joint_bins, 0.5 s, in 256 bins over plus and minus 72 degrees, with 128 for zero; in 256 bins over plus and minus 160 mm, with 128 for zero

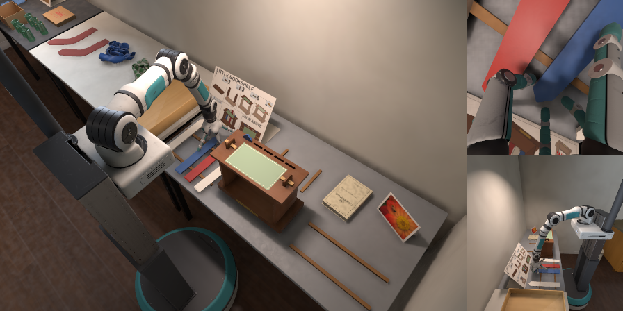R joints -20 88 71 0 21 -51, 558 186 32, -1 0 -100, 33 94 0, 61, tips 0 -38 147, 111 -36 131, 23 31 147, -22 31 147, -113 -37 129. Torso joints 972. Base. Camera -127 -747 1365, 39 46 -79, 67 -73 -9

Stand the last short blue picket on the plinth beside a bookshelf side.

128 131 125 128 128 128 94 128 130 128 127 128 129 127 126 128 129 127 128 128 128 128 128 128 128 128
